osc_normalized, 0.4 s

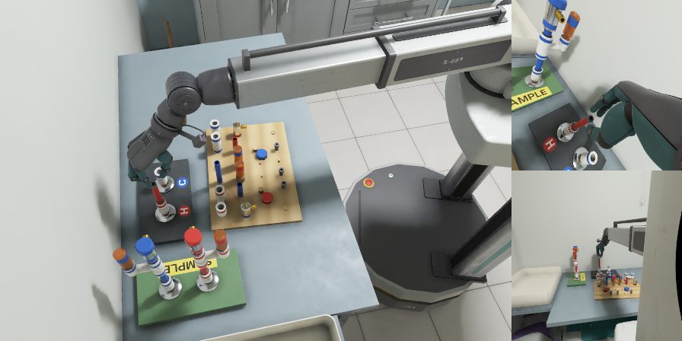R 844 368 1010, 2 1 -100, 76 65 2, 23, tips 15 29 121, 23 67 123, 6 67 122, -8 29 71, -18 31 62. Base. Camera 535 835 1803, 9 -54 -84, -99 -13 -2

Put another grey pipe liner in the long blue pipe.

[-0.400, -0.233, -0.044, -0.006, 0.013, 0.188, 0.51, 0.000, 0.000, 0.000, 0.005, -0.007, 0.003, 0.000, -0.006, 0.005, 0.000, 0.006, 0.023, 0.001, 0.004, 0.014, 0.000, 0.000, 0.000]
